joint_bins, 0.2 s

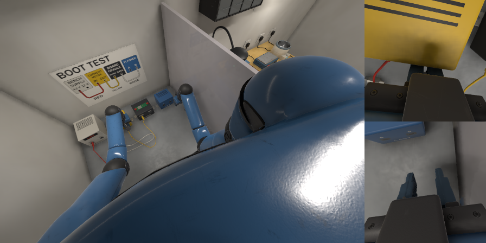R joints 14 7 105 5 -91 -13, 539 -307 116, 37 0 -93, 0 -100 0, 35. L joints -15 29 64 -2 -86 15, 615 83 50, 12 0 -99, 0 -100 0, 11. Torso joints 733. Base. Camera 84 -36 839, 38 -26 -89, -56 -83 0

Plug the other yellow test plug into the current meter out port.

128 128 127 128 128 128 94 128 129 127 128 128 128 69 128 128 128 128
